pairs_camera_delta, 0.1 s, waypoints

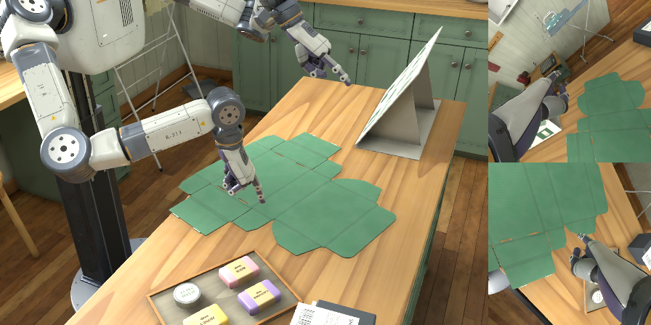R -51 62 1176, -52 67 53, 84 51 20, 0, tips 26 84 87, 27 143 97, 6 40 64, -10 38 59, -20 34 59. L 154 -191 1201, 0 82 57, -89 -26 38, 0, tips 26 -84 87, 27 -144 96, 5 -41 64, -10 -38 58, -21 -38 55. Base. Camera 1624, -3 -84 -55

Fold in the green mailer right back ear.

R: position x=+1 y=+9 z=+6 rotation rx=+0.0 ry=+0.3 rz=+0.3 thumb thumb_x=+1 thumb_y=+0 thumb_z=+0 index index_x=+0 index_y=+0 index_z=+0 middle middle_x=+0 middle_y=+0 middle_z=+0 ring ring_x=+0 ring_y=+0 ring_z=+0 little little_x=+0 little_y=+4 little_z=-4 | L: position x=+29 y=+28 z=+78 rotation rx=+7.0 ry=-1.3 rz=+11.5 thumb thumb_x=+1 thumb_y=+0 thumb_z=+0 index index_x=+0 index_y=+0 index_z=+0 middle middle_x=+0 middle_y=+0 middle_z=+0 ring ring_x=+0 ring_y=+0 ring_z=+0 little little_x=+1 little_y=+0 little_z=+0 | base forward=+0 left=-1 turn_left=+0.0
